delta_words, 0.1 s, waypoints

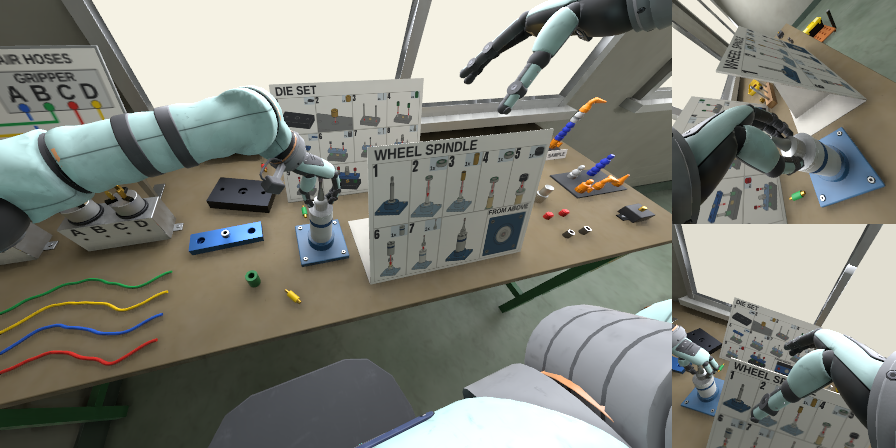R 195 106 311, -47 88 -3, -7 0 100, 81, tips 13 -10 103, 18 89 104, 3 90 105. L -17 332 323, -1 100 -1, -90 -1 -43, 28, tips 14 -19 104, 21 -60 105, 5 -60 105. Base. Head -19 44. Camera 492, 4 79 62, 100 -5 0

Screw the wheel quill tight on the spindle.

R right 1 away 1t500500500i500500500 L right 2 near 1 ccw 27 open 1t500500500i500500500m500499500 B500500500 E502500
